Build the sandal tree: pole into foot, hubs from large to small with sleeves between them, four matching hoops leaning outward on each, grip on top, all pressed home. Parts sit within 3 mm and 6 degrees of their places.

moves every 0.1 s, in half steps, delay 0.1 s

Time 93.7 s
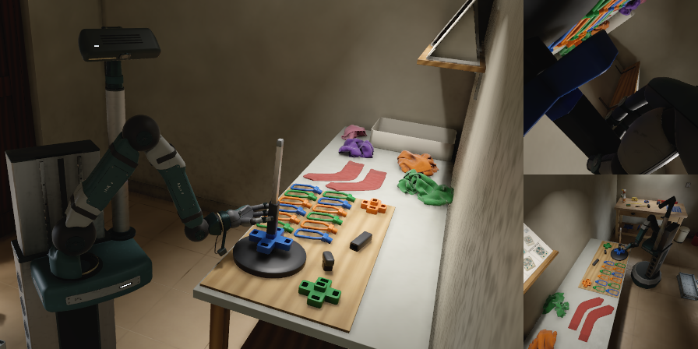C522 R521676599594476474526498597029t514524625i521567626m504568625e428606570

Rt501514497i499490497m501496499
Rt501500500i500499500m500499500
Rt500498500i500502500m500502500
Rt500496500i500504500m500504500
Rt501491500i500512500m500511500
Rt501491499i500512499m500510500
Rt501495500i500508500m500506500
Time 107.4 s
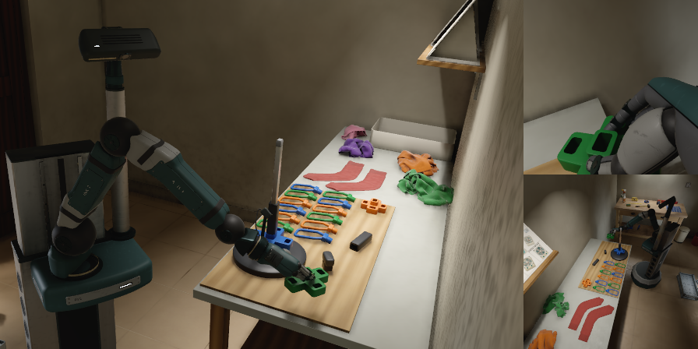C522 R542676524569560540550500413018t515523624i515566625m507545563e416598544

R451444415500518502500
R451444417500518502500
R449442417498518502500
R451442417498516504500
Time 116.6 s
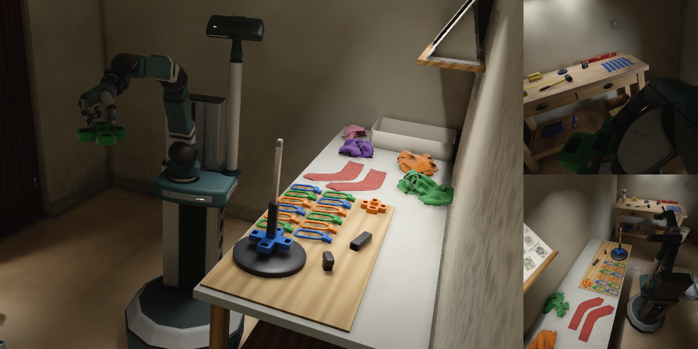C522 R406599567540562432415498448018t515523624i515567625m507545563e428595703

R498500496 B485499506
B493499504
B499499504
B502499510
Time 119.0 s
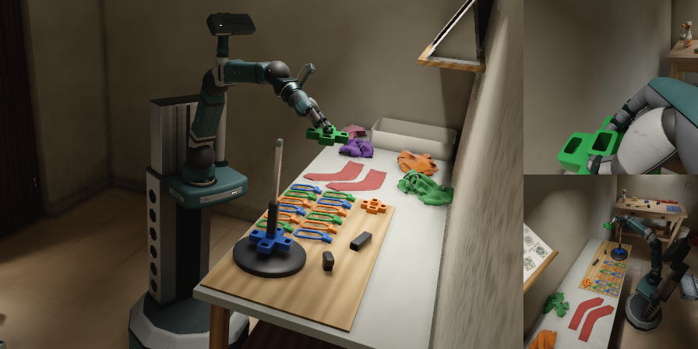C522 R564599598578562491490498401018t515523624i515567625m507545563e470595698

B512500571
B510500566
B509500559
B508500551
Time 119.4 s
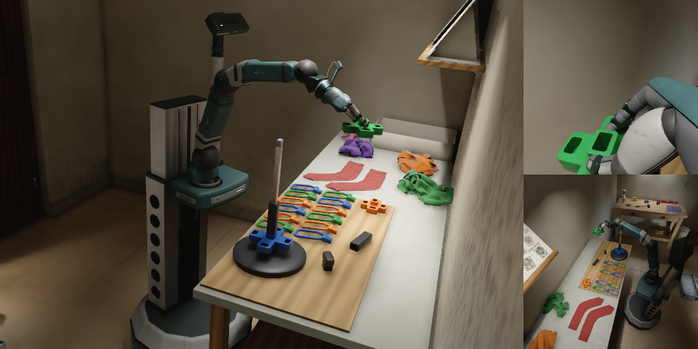C522 R590599622578562507510498401018t515523624i515567625m507545563e478595701

B508500544
R500500498 B506500536
B505500527
B503500517
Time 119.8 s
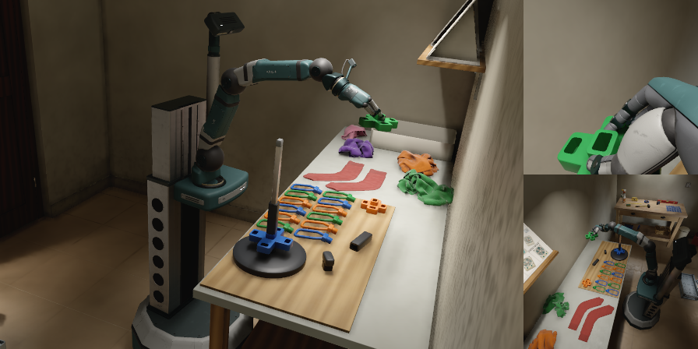C522 R604599639577562516522498402018t515523624i515567625m507545563e483595703

R498498498 B502500508
R498500498
hold
hold
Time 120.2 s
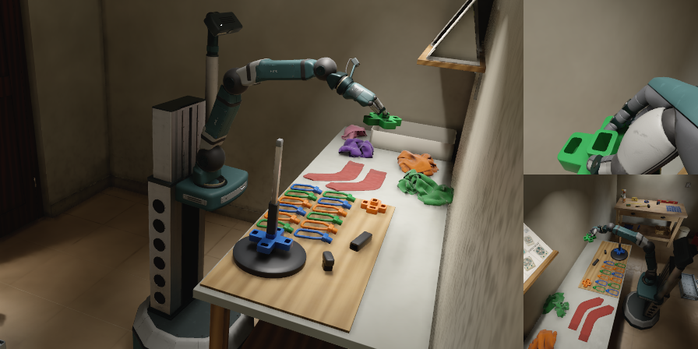C522 R606599642577562518524498403018t515523624i515567625m507545563e483595703

hold
hold
R478500486500504500500 B500500500
R455500473500508502500
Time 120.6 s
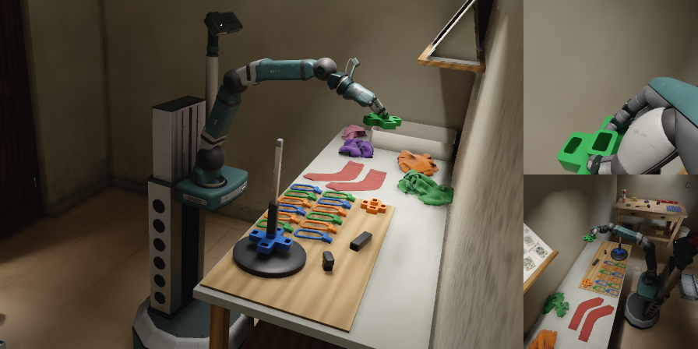C522 R606599641577562517523498403018t515523624i515567625m507545563e482595704

R429498459500512502500
R414498447500516502500
R407498440500518500500
R407498438498520500500
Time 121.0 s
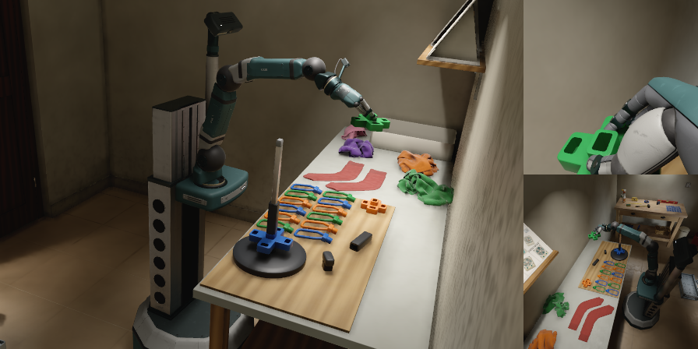C522 R590599632578563509513498401018t515523624i515567625m507545563e473593707

R407498436496520502500
R407496436496520502500
R407494436496520502500
R407494436496520502500
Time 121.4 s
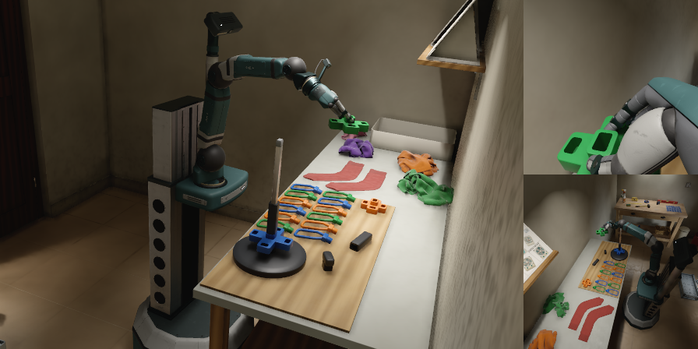C522 R570598618578563496499496400018t515523624i515567625m507545563e467592710

R404494434496522500500
R404494434498522500500
R405496436500524500500
R405500436500524500500
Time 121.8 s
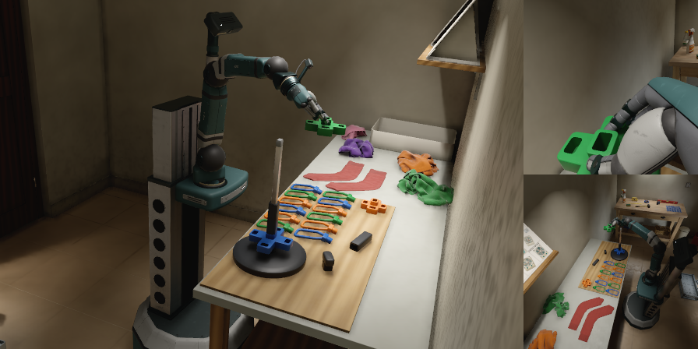C522 R550597604576563483483494402018t515523624i515567625m507545563e464591712

R403502438502524498500
R407506444504524498500
R429516457504520498500
R453522471504514498500
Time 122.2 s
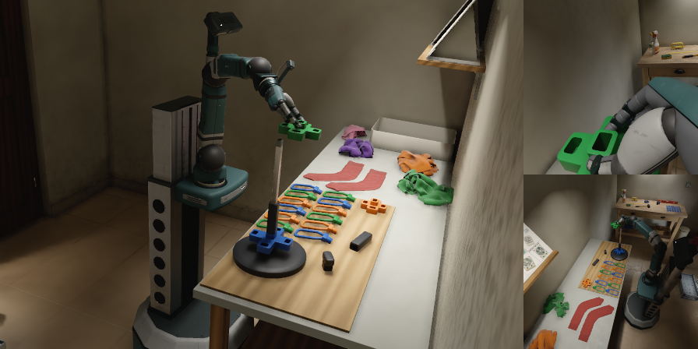C522 R531598592573562471466497406018t515523624i515567625m507545563e464591712

R476514484
R489504493
hold
hold
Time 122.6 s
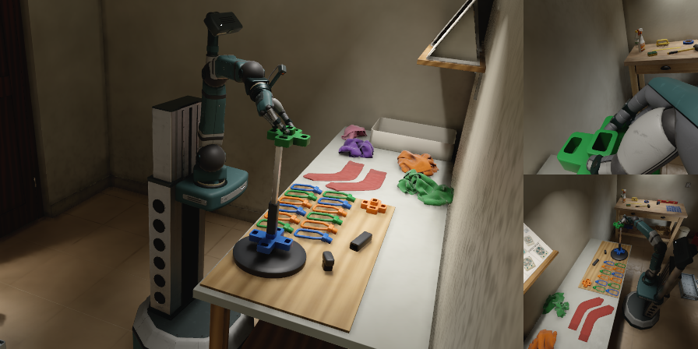C522 R527601589572562469462498408018t515523624i515567625m507545563e464591712

hold
hold
R492500517
R484502534
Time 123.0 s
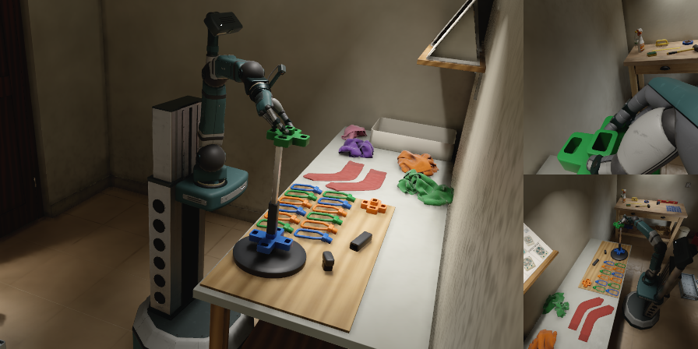C522 R526601590572562469462498408018t515523624i515567625m507545563e463591713

R477500547
R479504545
R487510528502500500500
R495514511
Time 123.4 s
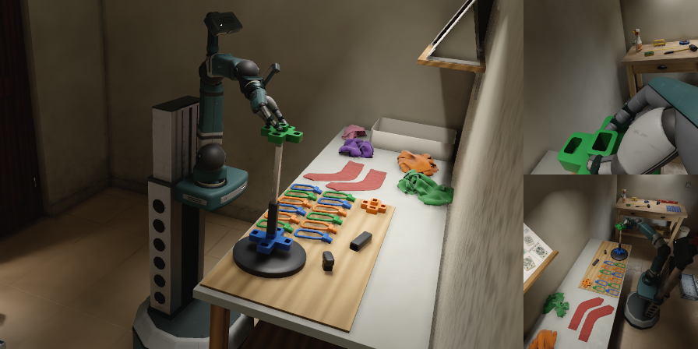C522 R522602598572561468461498408018t515523624i515567625m507545563e459591722

R498516502
R500516500
R500508500
hold
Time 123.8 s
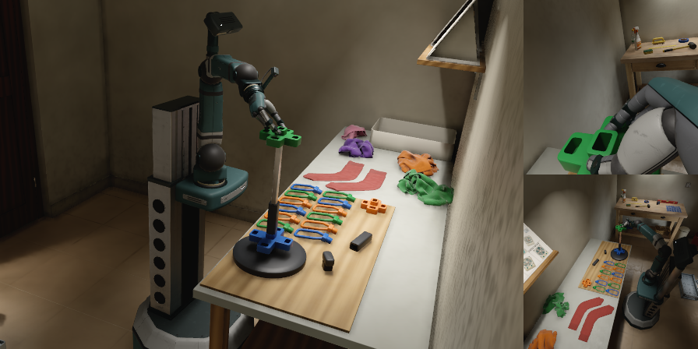C522 R522605599572562469461498408018t515523624i515567625m507545563e459592723

hold
hold
R500522502
R500548500
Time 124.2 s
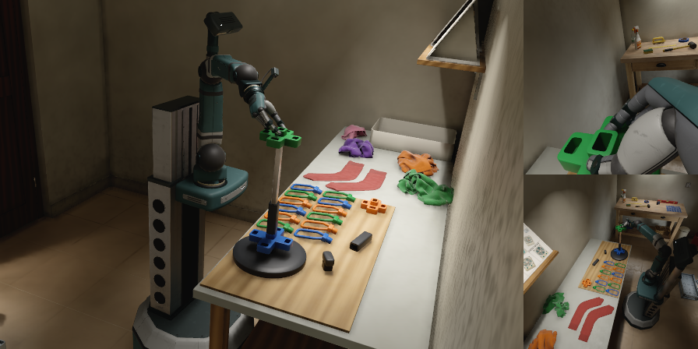C522 R522607599572562469461498408018t515524624i515567625m507545563e459592723

R498574500
R498592500
R498600500
R498604500
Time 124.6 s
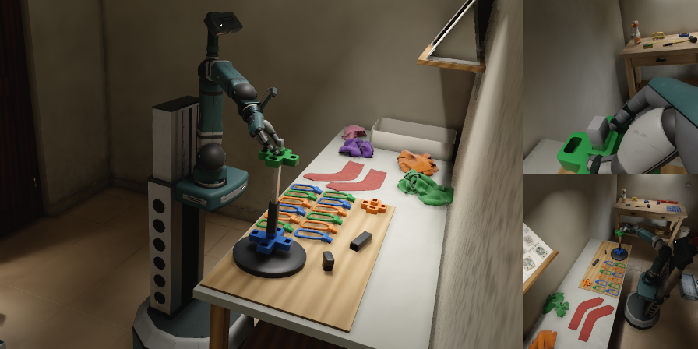C522 R522626599572562469461498408018t515524624i515567625m507545563e458592724

R498604500500500498500
R498600500
R498586500
R498570500502500500500
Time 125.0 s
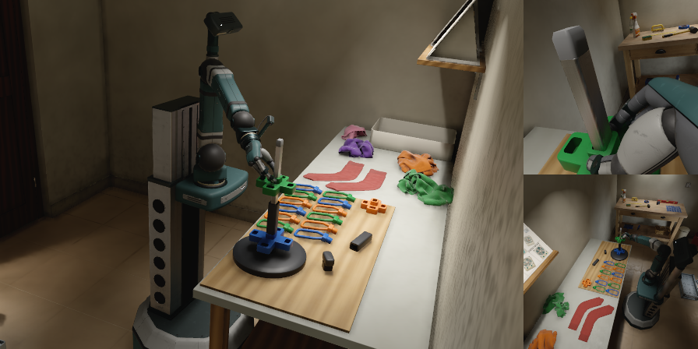C522 R522648599573561468461498408018t515524624i515567625m507545563e460591720

R500550500
R500534500
R498516500
hold
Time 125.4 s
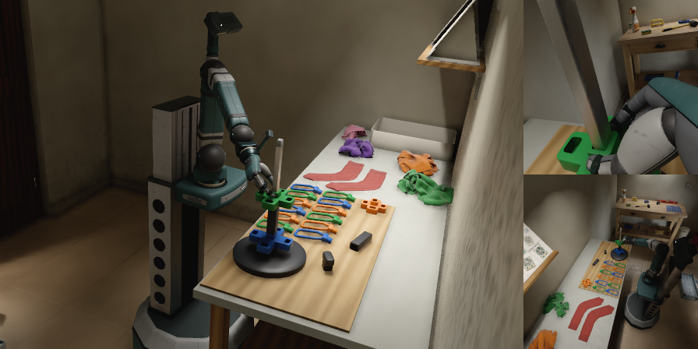C522 R522655599573561468461499408017t516524624i515567625m507545563e461591717

R500504500
hold
Rt500513497i502489497
Rt500504499i501496499
Rt500499500i500501500
Rt500497500i500503500
R500502500500500500500t500495500i500505500
Rt499488500i500513500m500499505
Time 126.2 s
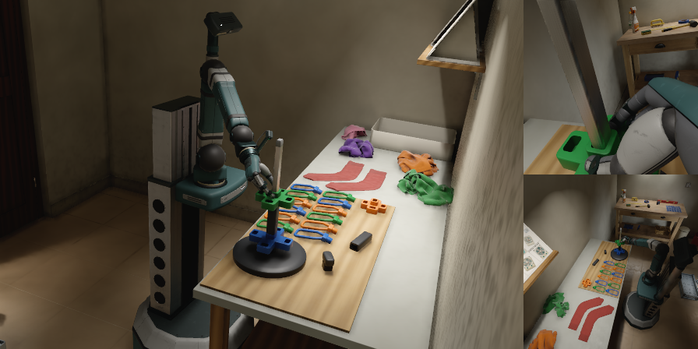C522 R522656599573561468461499408022t517521624i515570625m507545563e461591717

Rt498487500i499514500m500499506
Rt498489500i500513499m500500506
Rt498492500m500500506
Rt499499500i500501500m500500505
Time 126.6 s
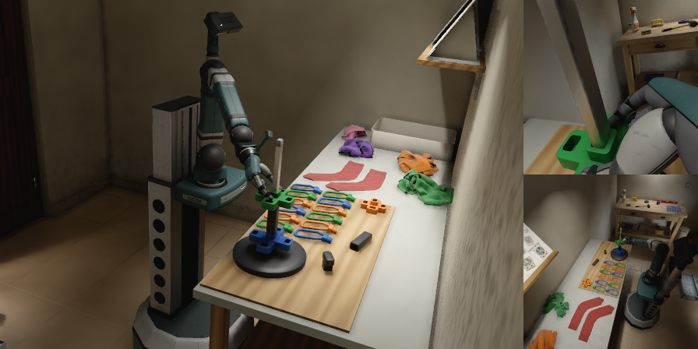C522 R522656599573561468461499408042t515508624i515585625m507544570e461591717

Rt499503500i500496500m500500504
Rt499505501i500495501
Rt499505500
Rt500504500
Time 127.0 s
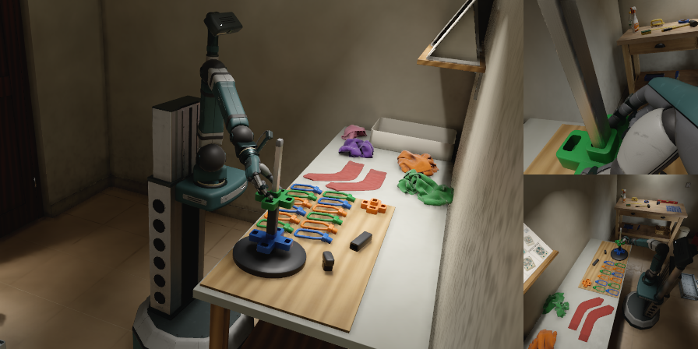C522 R522656599573561468461499408037t515511625i515582626m507544574e461591717

Rt500501500i500498500
Rt501506499i501491499m500500499
Rt501512499i501485498m500500497
Rt501515499i501483498
Ri501484498m500500497
R500498500m500500497
Rt501515498i501485498m500500497
R500496500t501514498i501486498m500500497
R498494500t501513499m500500497
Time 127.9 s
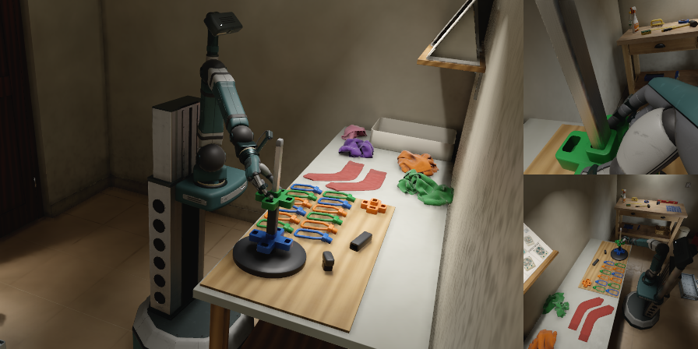C522 R522656599573561468461499408037t515511625i515581625m507544568e461591717

R485486508500502500500i501487499m500500497
R471476513500506500500t501512499i501488499m500500497
R466470518500506498500m500500497
R467472516500506500500m500501498
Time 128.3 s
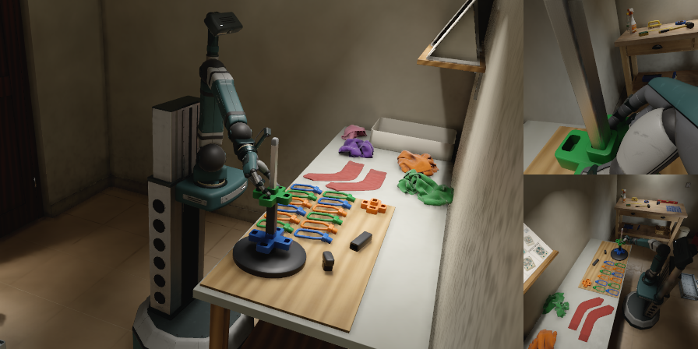C522 R518652601572561466458499409037t515511625i515580626m507544564e459592723

R479484508t501514498i501490498
Rt499494501i499510501m500499508
Rt499491501
hold
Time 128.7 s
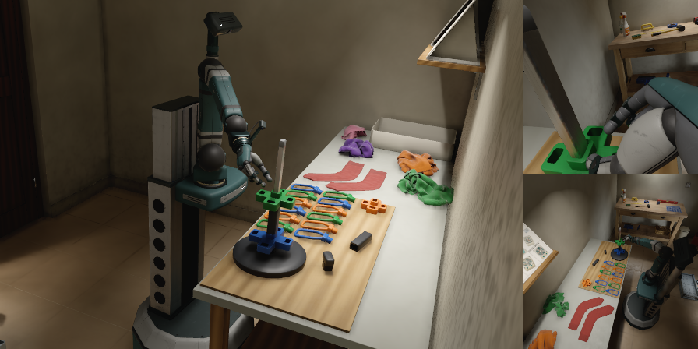C522 R514649602571561465457499410024t516520624i516574625m507544567e458592726

Ri500503500m499500505
hold
hold
hold
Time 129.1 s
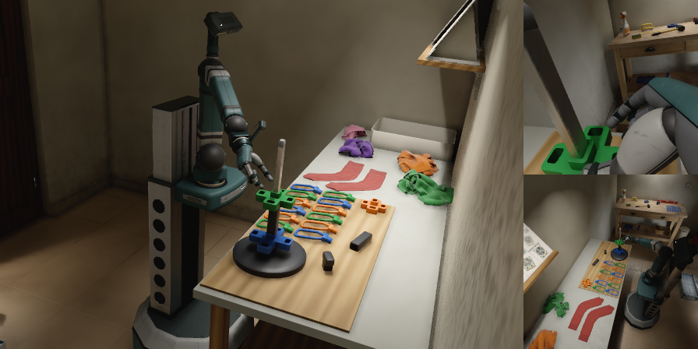C522 R514649602571561465457499410033t515514624i515580626m506543574e458592726

R500500498
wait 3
Rt500499500i500501500m500500501
Rt500494501i501508501m500501512
Rt500485501i503513501m499513534
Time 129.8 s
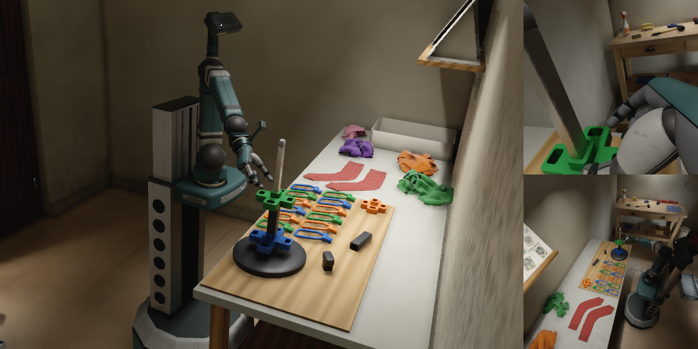C522 R514649602571561465457499410034t515513624i515581626m506543575e458592726

Rt500482500i505521499m498544547
Rt500482498i505518498m499557537
Rt500488498m500549516
Rt500493498
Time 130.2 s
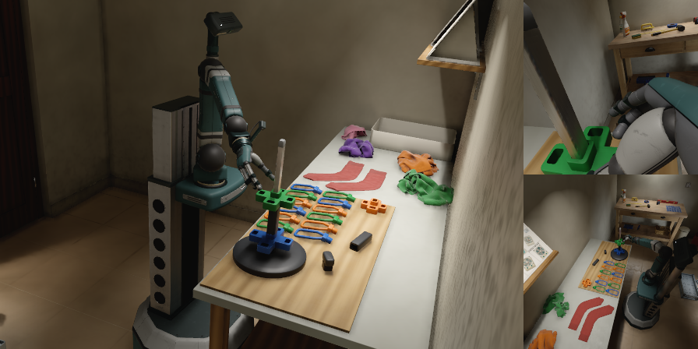C522 R514649602571561465457499410090t515492624i521604625m504590626e458592726

Rm500510499
hold
hold
hold
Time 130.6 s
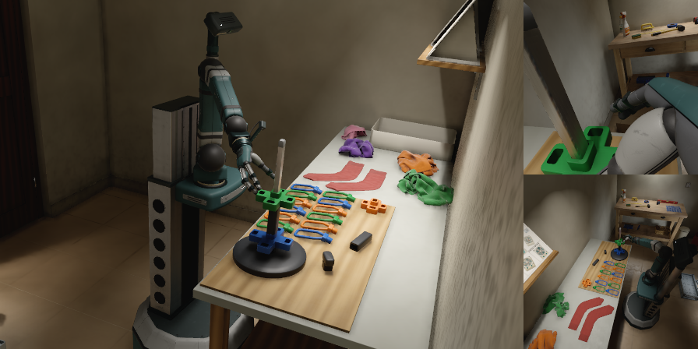C522 R514649602571561465457499410096t515488623i521604625m504606625e458592726

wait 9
R497494508513500507500t500512502i500493501m500493500
R494484521528498513500t500517502i500488501m500488500
R501474542541492524500t500515501m500489500
R515472561547482529500t500511500i500494499m500489500
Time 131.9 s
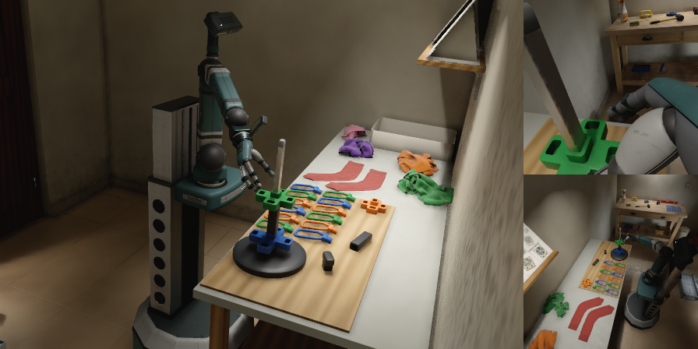C522 R513646607565573479459511410077t515503625i521592627m504596625e458592727

R542482572535472526500t500510500i500493499m500488500
R568498573516462520500t500506500i500491500m500488500
R587514563498456514500t500504500i500490500m500494500
R598530554487454509500t500503500i500496500m500495500
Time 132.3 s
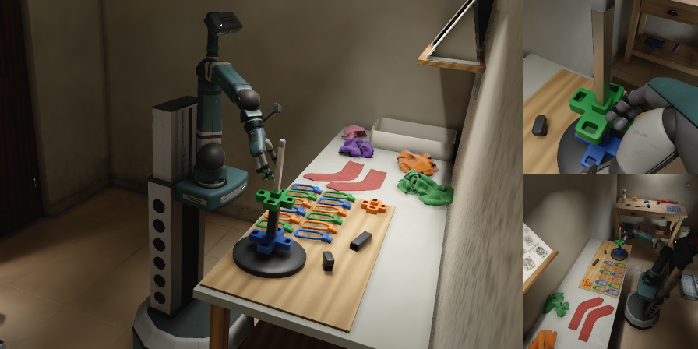C522 R525646623553584505480519404057t515511625i521583626m504583626e456592726

R603542543483454506500i500497500
R604548535481454506500
R606552529478456504500
R603556525478458504500t500505499i500496499m500497499
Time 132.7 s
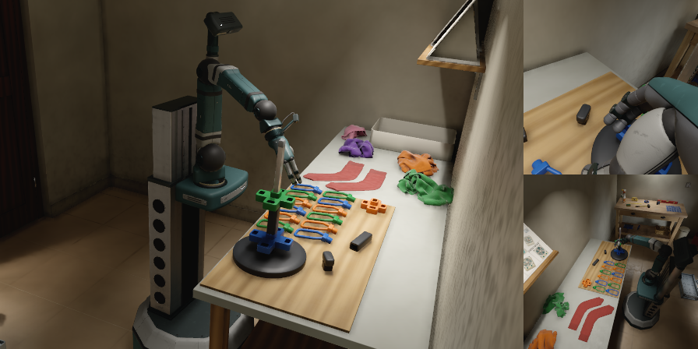C522 R546656630546588509512504401052t515513625i521581626m504580626e459591719

R603560521481460506500t500499500i500500499m500499500
R602562515481462508500t500499500i500500499
R600564511481462510500t500498500i500501500
R597564508483464512500
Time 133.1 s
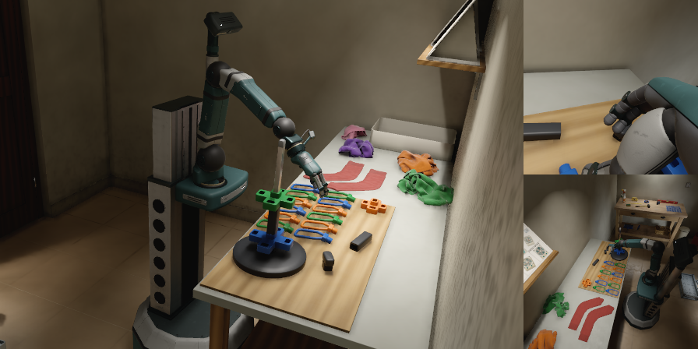C522 R566669633536593509540493409051t515514625i521579625m504579625e471592708

R599566503483464514500
R597570502484466516500
R594572498486466516500
R592572492486468518500
